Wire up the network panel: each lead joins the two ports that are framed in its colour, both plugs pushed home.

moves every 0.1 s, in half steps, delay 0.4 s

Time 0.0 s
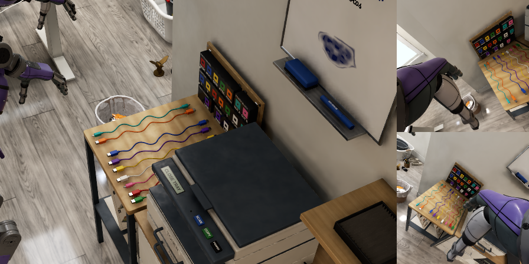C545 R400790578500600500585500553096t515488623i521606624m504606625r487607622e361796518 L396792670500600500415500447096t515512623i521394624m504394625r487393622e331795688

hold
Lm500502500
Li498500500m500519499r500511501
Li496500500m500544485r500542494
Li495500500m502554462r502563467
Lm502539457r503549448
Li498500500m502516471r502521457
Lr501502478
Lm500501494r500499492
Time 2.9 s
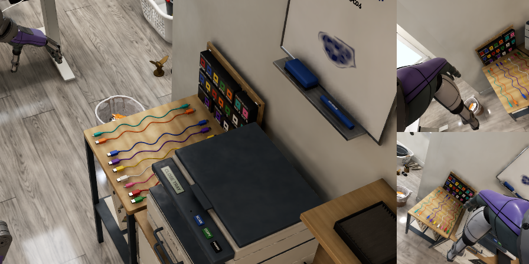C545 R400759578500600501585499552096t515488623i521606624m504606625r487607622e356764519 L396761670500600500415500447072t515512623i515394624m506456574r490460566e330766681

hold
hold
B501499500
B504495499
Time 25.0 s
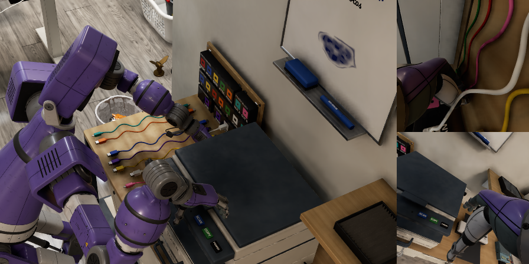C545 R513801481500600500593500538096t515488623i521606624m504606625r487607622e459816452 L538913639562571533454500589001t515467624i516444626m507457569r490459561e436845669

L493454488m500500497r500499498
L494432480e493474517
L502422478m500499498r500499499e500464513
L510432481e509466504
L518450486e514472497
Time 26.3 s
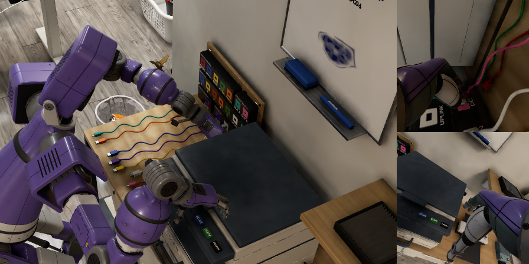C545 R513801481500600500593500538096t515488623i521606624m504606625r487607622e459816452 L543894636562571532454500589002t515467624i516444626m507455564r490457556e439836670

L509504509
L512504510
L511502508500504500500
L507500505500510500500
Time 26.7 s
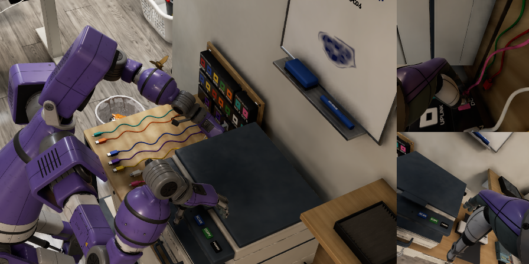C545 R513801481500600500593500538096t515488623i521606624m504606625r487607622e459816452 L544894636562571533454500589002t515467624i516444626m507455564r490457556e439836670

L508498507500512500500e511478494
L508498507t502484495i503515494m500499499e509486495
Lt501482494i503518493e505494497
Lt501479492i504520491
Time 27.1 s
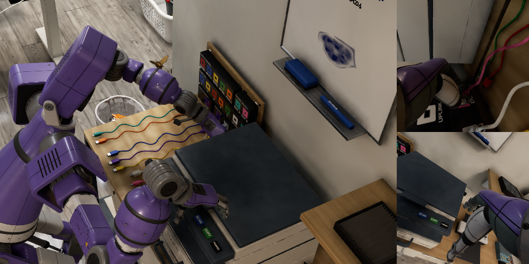C545 R513801481500600500593500538096t515488623i521606624m504606625r487607622e459816452 L545895637562572532454500589002t515467624i516444626m507455564r490457556e441834669

R500500500 Lt501476491i504523490
Lt502474490i505525488
Lt502472488i506528486
L504500500
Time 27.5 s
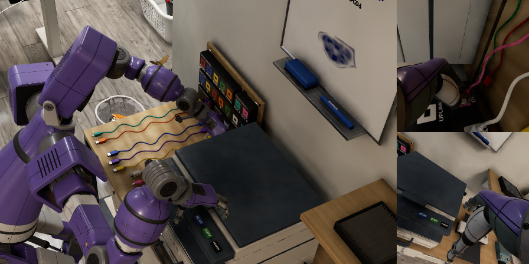C545 R513801481500600500593500538096t515488623i521606624m504606625r487607622e459816452 L546895638564572528459500591002t516467624i516444626m507455563r490457556e442831668

hold
L508500502502504499500
L510498506502510499500
L513498507499512498500
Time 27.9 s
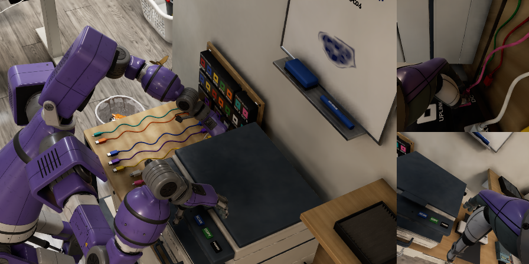C545 R513801481500600500593500538096t515488623i521606624m504606625r487607622e459816452 L546894638564572528459500591001t516466624i516445626m507454563r490457556e443831668

L514500509499512498500
L514502509500512500500
L512500510500510500500
L511500508501506497500t498473489
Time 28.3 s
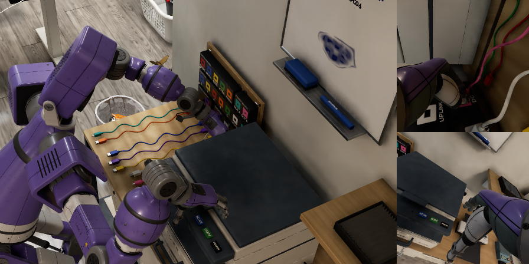C545 R513801480500600500593500538096t515488623i521606624m504606625r487607622e459816452 L547894638565572526463499593001t517466624i516444626m507454563r490457556e442835668

L511502508501502497500
hold
hold
L511502503502492499500e504484498
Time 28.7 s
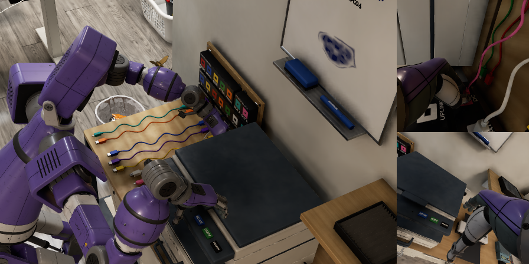C545 R513801480500600500593500538096t515488623i521606624m504606625r487607622e459816452 L548894639566572520470500596001t519465624i516444626m507454563r490457556e442839667

L507502501502486499500t496474489i506529485e507470501
L506502499502482499500
L504502498499482498500
L502502499500482500500e512458496
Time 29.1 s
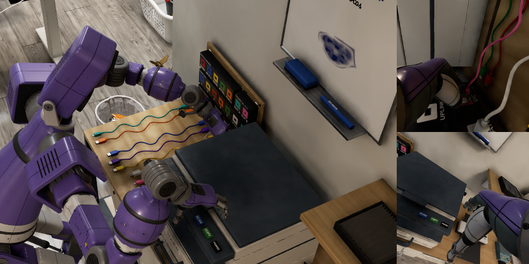C545 R513801480500600500593500538096t515488623i521606624m504606625r487607622e459816452 L548894639567572520471500596001t518465624i516444626m507454563r490457556e442839666

L501502497500484500500t498475490i505526487
L500500496499488498500t499489496i502512495e511472494
Lt502500500i499500500
Lt502501500i500499500
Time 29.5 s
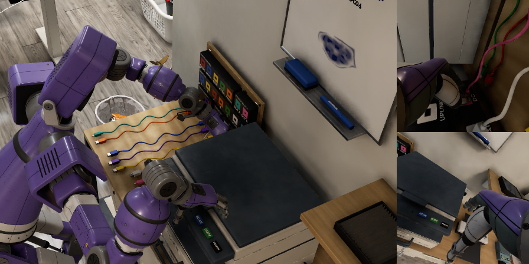C545 R513801481500600500593500538096t515488623i521606624m504606625r487607622e460816452 L548894638564571528461500592001t517466624i516445626m507454563r490457556e443831667

Lt502501500i500498500
Lt501501500i500498500
Lt501503500i500496500
Lt500506500i499491500m500502504r500501504
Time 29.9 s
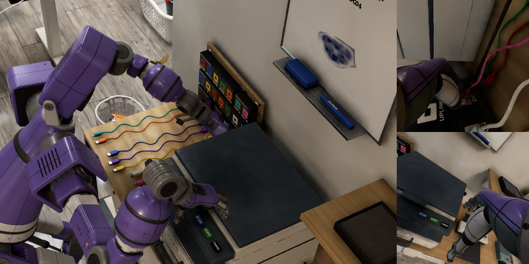C545 R513801481500600500593500538096t515488623i521606624m504606625r487607622e459816452 L548894638562571533453500588003t515468624i516444626m507454563r490457556e445826666

Lt499505500m500501504r500501505
Lt498501500m500500505r500501505
Lm500500503r500501505
Lr500501505
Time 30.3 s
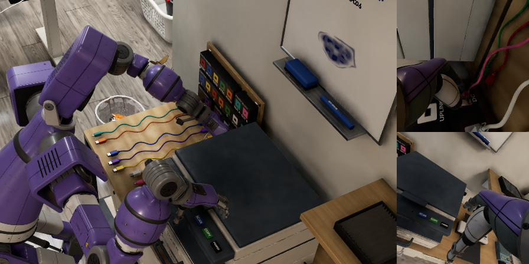C545 R513801481500600500593500538096t515488623i521606624m504606625r487607622e459816452 L548894638562571533453500588009t517471625i516440626m507455563r490457556e445826666

Lt500499500m499500502
Lm499500502
Lm500500502
Lm500500502
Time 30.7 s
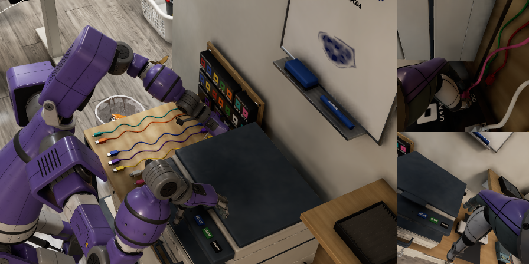C545 R513801481500600500593500538096t515488623i521606624m504606625r487607622e459816452 L548894638562571533453500588014t515474625i515433626m507456569r490459563e445826666

L486488494t500501500i500499500m500500502
L467468488m500500502
L449460489493492508500m500500502
L437466493484478520500m500500502
L436474495475468529500
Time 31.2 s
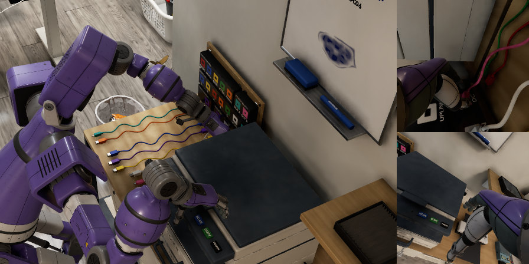C545 R513801481500600500593500538096t515488623i521606624m504606625r487607622e459816452 L548894638562571533453500588013t515473625i515433626m506456571r490460566e444826667

L443482499470462534500
L448484500468458538500
L451488501471454538500
L455486501472452537500
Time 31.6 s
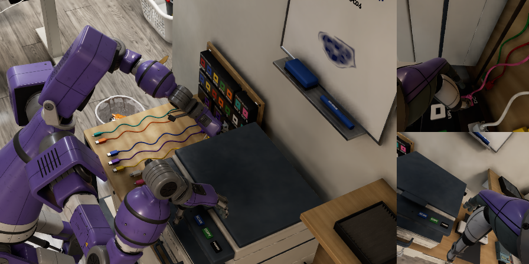C545 R513801481500600500593500538096t515488623i521606624m504606625r487607622e459816452 L536887636552579533444502583015t515474625i515432626m506456574r490460566e436826675

L458490502474454536500e502480499
L462490505476452536500
L462490505478450535500
L461492503482450534500
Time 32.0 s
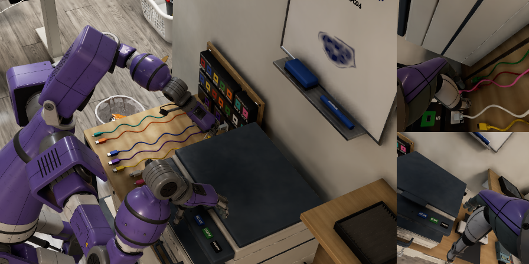C545 R513801481500600500593500538096t515488623i521606624m504606625r487607622e459816452 L525885636524593526424502565015t515474625i515432626m506456574r490460566e434823676

L462492505485448535500
L463492504485448535500e504486498
L462492505487446534500e504484498
L461494503490446532500e502488499
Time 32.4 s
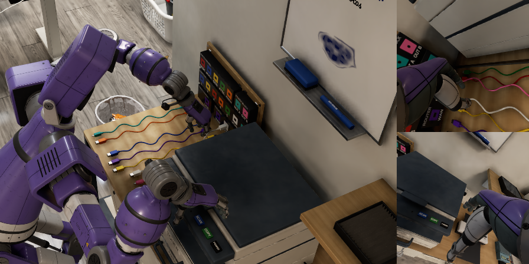C545 R513801481500600500593500538096t515488623i521606624m504606625r487607622e460816453 L516883636493599512407489535015t515474625i515432626m506456574r490460566e433820677

L462496502495444532500e508484494
L462500500497444533500
L465500498499446532500
L462504497504444532500
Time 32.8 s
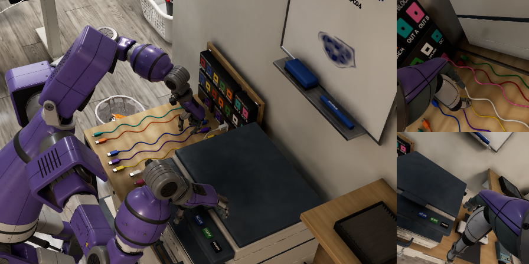C545 R513801481500600500593500538096t515488623i521606624m504606625r487607622e459816452 L505881636465593491406465497015t515474625i515432626m506456574r490460566e434817676

L463504495507444530500
L464508492510444531500
L468512490512446532500
L466514487519446531500e522496482
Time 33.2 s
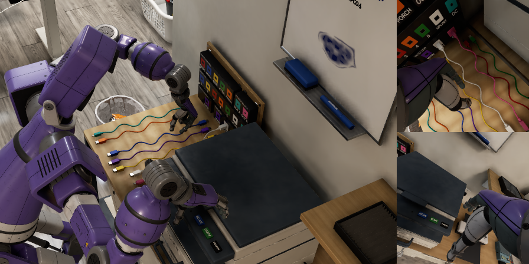C545 R513801481500600500593500538096t515488623i521606624m504606625r487607622e459816452 L497881635452583472425445464015t515474625i515432626m506456574r490460566e435815675

L465516485522448529500e526490477
L467518481526450527500
L467524477528450526500
L467530472532452526500
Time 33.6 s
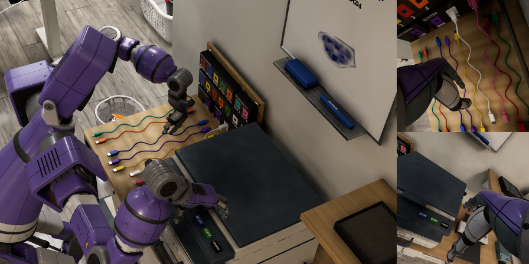C545 R513801481500600500593500538096t515488623i521606624m504606625r487607622e459816452 L490882633449576459455436438015t515474625i515432626m506456574r490460566e438815673

L467534468536452526500
L469536462542454523500
L467540459545458521500
L464546458546464518500e543524441
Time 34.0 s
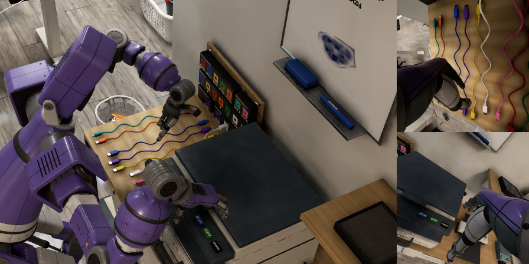C545 R513801481500600500593500538096t515488623i521606624m504606625r487607622e460816452 L483885629451573453494444417015t515474625i515432626m506456574r490460566e443814668

L465550460544468515500e544516434
L469554467536474512500e534518441
L476552476524484507500e522526456
L487536489511492503500
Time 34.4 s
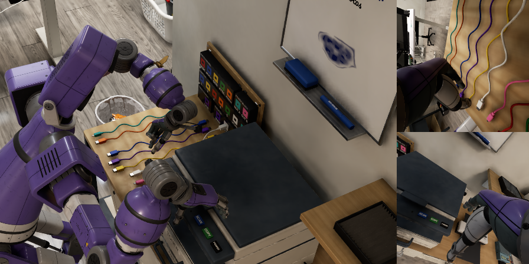C545 R513801481500600500593500538096t515488623i521606624m504606625r487607622e460816452 L476893621452578459531472409015t515474625i515432626m506456574r490460566e452819659

L495516496
hold
hold
L488508495
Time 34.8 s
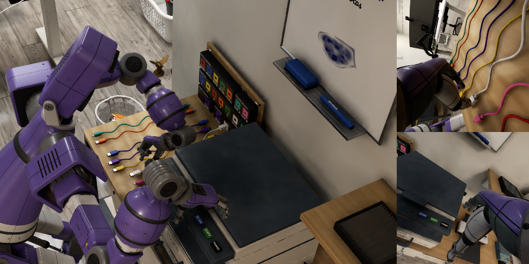C545 R513801480500600500593500538096t515488623i521606624m504606625r487607622e459816452 L469905615451583472549500413015t515474625i515432626m506456574r490460566e459825647

L478518489
L478522489
L486522494
L494520497
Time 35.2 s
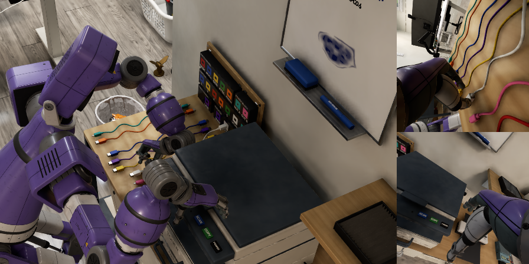C545 R513801481500600500593500538096t515488623i521606624m504606625r487607622e459816452 L469906614451583472550500413015t515474625i515432626m506456574r490460566e459825647

L496518497
L499512498
hold
hold
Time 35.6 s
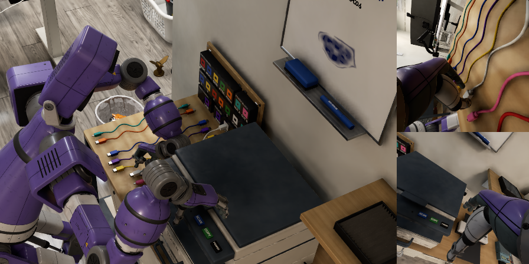C545 R513801481500600500593500538096t515488623i521606624m504606625r487607622e459816452 L465911613451583472550500413015t515474625i515432626m506456574r490460566e459828646

Lt500497500i500504500
Lt500495500i500506500
Lt501494500i501507500
L499502498t501495500i501508499
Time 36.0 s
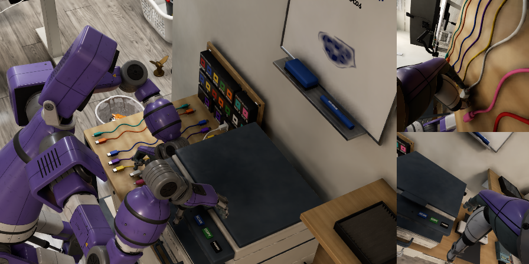C545 R513801481500600500593500538096t515488623i521606624m504606625r487607622e459816452 L465912612451583472550500413015t515474624i515432626m506456574r490460566e459829646

Lt500495500i501509499
Lt500495500i501508499
Lt500499499i500504499
Lt501489496i502514495m500500499r500500499
Lt503478491i505524490m500500497r500500497
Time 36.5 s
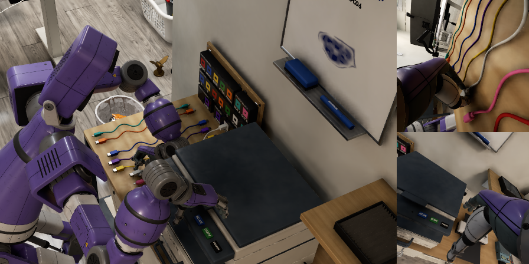C545 R513801481500600500593500538096t515488623i521606624m504606625r487607622e459816452 L465912612451583472550500413006t515468625i515437626m506456574r490460566e459829646

Lt504470487i506531485
Lm500500497r500500497
Lm500500497r500500497
Lm500500497
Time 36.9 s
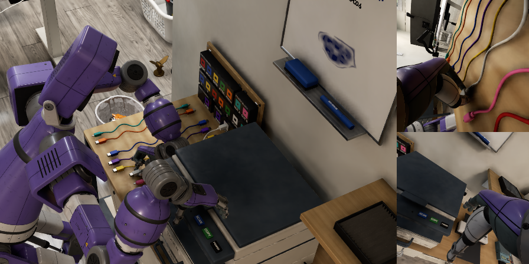C545 R513801481500600500593500538096t515488623i521606624m504606625r487607622e459816452 L465912612451583472550500413003t515466624i515439626m506456574r490460566e459829646

Lt510471487m500500497r500500497
hold
L500500500497502499500t509471487m500500497r500499497
L505480504490506498500
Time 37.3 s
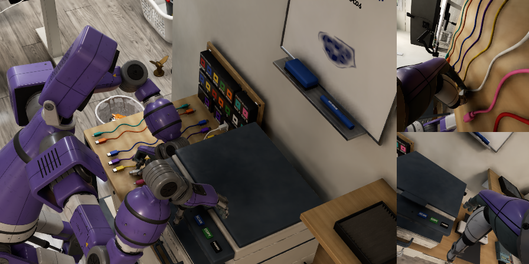C545 R513801481500600500593500538096t515488623i521606624m504606625r487607622e459816452 L465912612451583472550500413001t510465624i517442625m506456569r490459561e459829646

L513456511480512497500t508471487m500500497r500499498
L525442521466522496500t507478491i503522490m500500497r500499498
L532444526454530495500t506483494i502518493m500499498e474460548
L537448530448534492500t506480493i501520491r500499499
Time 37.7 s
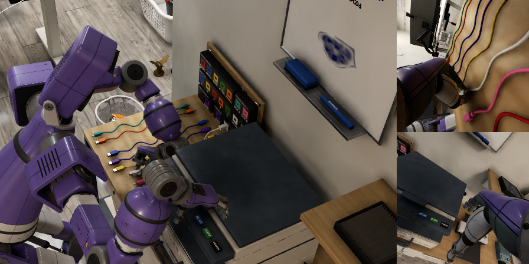C545 R513801481500600500593500538096t515488623i521606624m504606625r487607622e459816452 L465912612451583472549500413001t510465624i517442625m506456566r490459558e459829646

L536454529449536489500t506482494i500519492
L533458528450538488500t505487496i502514495
L532460526451540485500
L531462524455542483500t504486496
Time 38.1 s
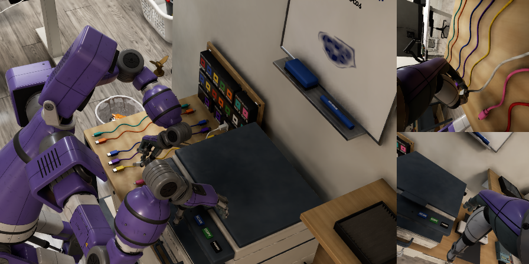C545 R513801481500600500593500538096t515488623i521606624m504606625r487607622e459816452 L470900616448575459533474409002t510465623i517441625m507455563r490458556e453820657

L530462522456544481500t503486496
L531464520461544478500e476488524
L530466518464546476500
L531468515465546473500t502485495
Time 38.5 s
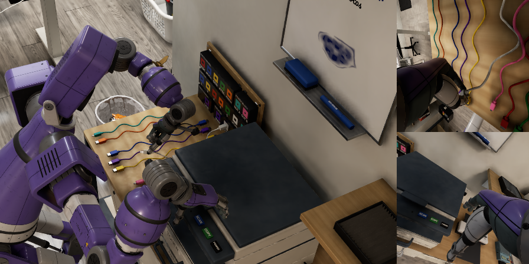C545 R513801481500600500593500538096t515488623i521606624m504606625r487607622e459816452 L476892621443565450509445417003t511466624i516441625m507455563r490457555e448818664

L529472516465546473500t501486495
L531472515471548470500
L532474513476550468500t502485495i503516494
L534476509478550467500t503482494i504519492
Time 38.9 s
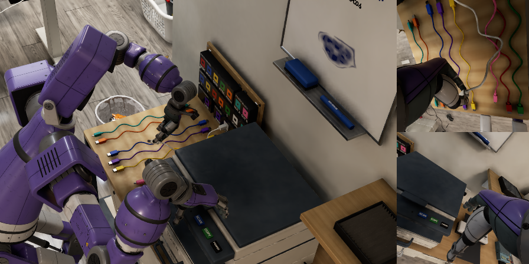C545 R513801481500600500593500538096t515488623i521606624m504606625r487607622e460816453 L482884625437560452475425439003t511467624i516441625m507455563r490457555e442816669

L535478511479550466500t503485495i503516494
L534482509483550464500t504482494i502517493e489498508
L536482508486550462500t506479493i501519492e489496508
L538482507490548460500t507476491i502522490e490504507
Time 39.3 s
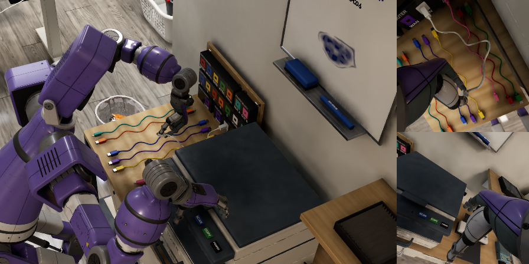C545 R513801481500600500593500538096t515488623i521606624m504606625r487607622e460816453 L490878629435566463439425474003t509466623i516441625m507455563r490457555e438818673

L539486504492548459500t507475490i501524488e490512507
L539488504498548458500t509472489i502527486e494508506
L540492503502548456500t511472489i504528486
L539492502504546457500t512473489i503527486
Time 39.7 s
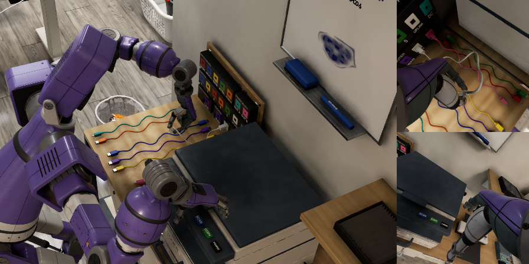C545 R513801481500600500593500538096t515488623i521606624m504606625r487607622e460816453 L496875631441577475420440504001t507465623i519443625m507455563r490457555e436817674

L542494502506546456500t514474489
L545496503510544456500
L547496502514542454500t516473489i503525487
L547496502517540455500
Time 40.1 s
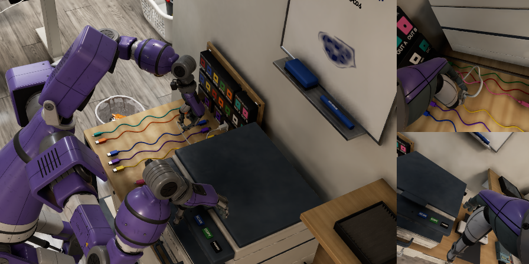C545 R513801481500600500593500538096t515488623i521606624m504606625r487607622e459816452 L505873633461591490413466535000t502463622i519444625m507455563r490457555e435819675

L548496504518540454500e498508501
L552496504523538454500t517473489e504504498
L555498505527534454500
L556502507529532457500
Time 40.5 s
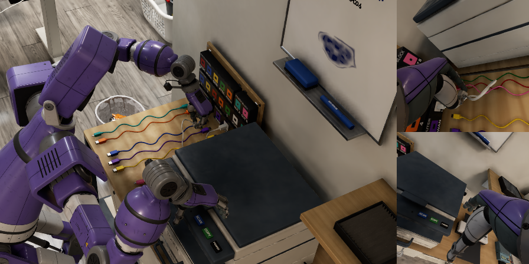C545 R513801481500600500593500538096t515488623i521606624m504606625r487607622e459816452 L517872634495600507423492563000t501463622i518445624m507455563r490457555e434823676

L555506509525528462500t519473489
L550512514519520472500t519476491i503522489
L542518516511512483500t519473489i504525487
L526510511504506491500t518475490i503522489
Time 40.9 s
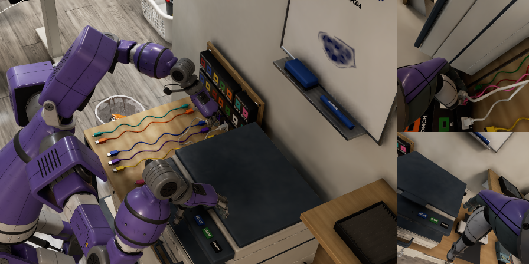C545 R513801481500600500593500538096t515488623i521606624m504606625r487607622e459816452 L528871635526594519439501579000t502463622i518444624m507455563r490457555e435824675

Lt515477492i503519491
Lt512479492i503518492
Lt506485496i501512496m500500499
Lt502485495
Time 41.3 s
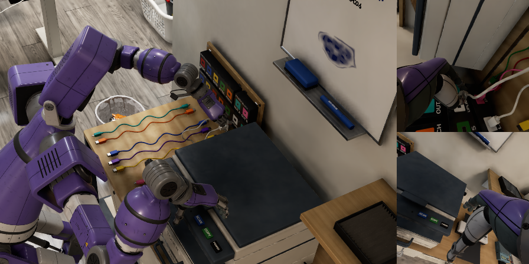C545 R513801481500600500593500538096t515488623i521606624m504606625r487607622e459816452 L539873638548584526452500588001t505465623i517444625m507455563r490457555e437828673

hold
Lt501486496i503514495
L500500500502500499500
L501504502502500495500t500486495i503515494m500500501
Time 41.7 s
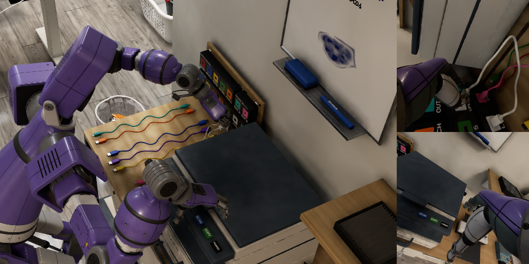C545 R513801481500600500593500538096t515488623i521606624m504606625r487607622e459816452 L541873639550583526453501588003t515466624i516441625m507455562r490457555e438829673

L504506503502500490500
L505506504502500487500
L505504504502500487500
hold
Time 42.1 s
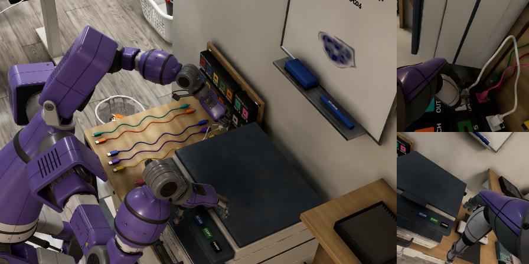C545 R513801481500600500593500538096t515488623i521606624m504606625r487607622e459816452 L541873639550582526453500588003t513466624i517441626m507455562r490457555e438829673

Lt503486496i501513496
hold
hold
hold
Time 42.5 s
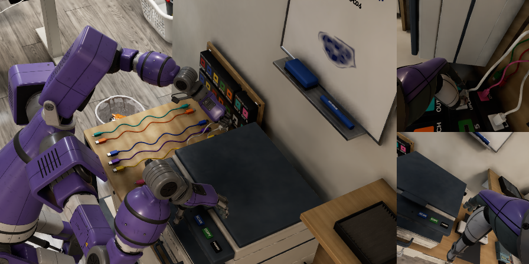C545 R513801481500600500593500538096t515488623i521606624m504606625r487607622e459816452 L542874640557577528453503588003t510466624i517442625m507455563r490457555e436831674

Lt502488496i501512495
Lt502490497i501510496
Lt503492498i501509497
Lt504493499i501507498
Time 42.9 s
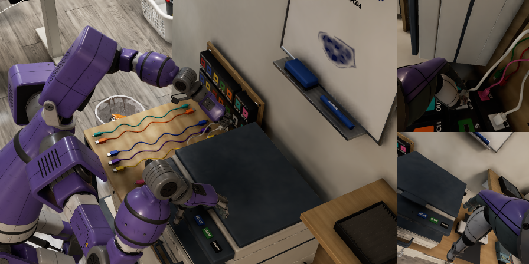C545 R513801481500600500593500538096t515488623i521606624m504606625r487607622e459816452 L542874640557577528453503588003t509466624i517441626m507455563r490457555e436831674

Li500506498r500500501
Lt504493499m500500501
Lt503494498i500506498r500500502
Li501506498m500501502r500501502
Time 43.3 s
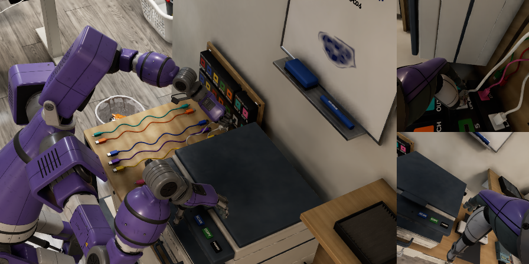C545 R513801481500600500593500538096t515488623i521606624m504606625r487607622e459816452 L542874640557577528453503588003t509466624i517441625m507455563r490457555e436831674

hold
Lt502494499i501505499m500500502
Lr500500501
L500502500495492498500
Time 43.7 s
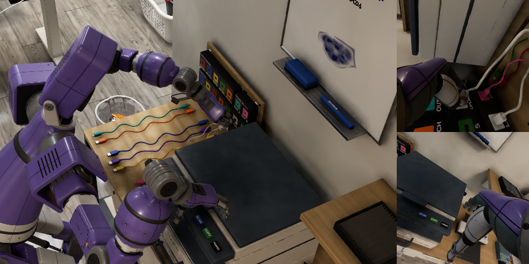C545 R513801481500600500593500538096t515488623i521606624m504606625r487607622e459816452 L542874640557577528453503588004t510467624i516441625m507455564r490457557e436831674

L500502500489486497500m500500501
L498502501486482496500
L497502499486484496500
hold
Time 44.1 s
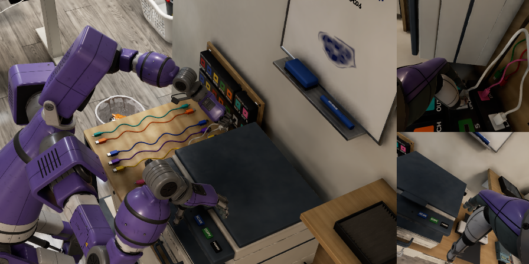C545 R513801481500600500593500538096t515488623i521606624m504606625r487607622e459816452 L542874640557577528453503588004t511467624i516441626m507456566r490458558e436831674

hold
hold
hold
hold
